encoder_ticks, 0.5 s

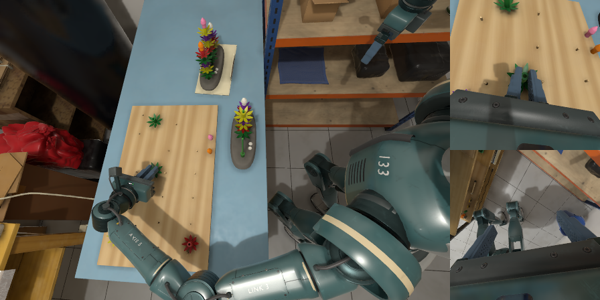R joints -8 121 34 125 -51 91 -133, 307 -282 200, 0 0 -100, 0 -100 0, 110. L joints 73 66 -74 56 -47 72 -78, 563 447 36, 41 -64 -65, -84 -54 0, 13. Torso joints 231. Base. Camera 234 335 681, 30 -17 -94, -68 -73 -9
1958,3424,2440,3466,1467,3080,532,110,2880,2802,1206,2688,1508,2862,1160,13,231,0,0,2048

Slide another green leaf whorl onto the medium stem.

1959,3424,2440,3467,1467,3080,532,110,2932,2841,1222,2770,1486,2899,1229,0,231,0,0,2048
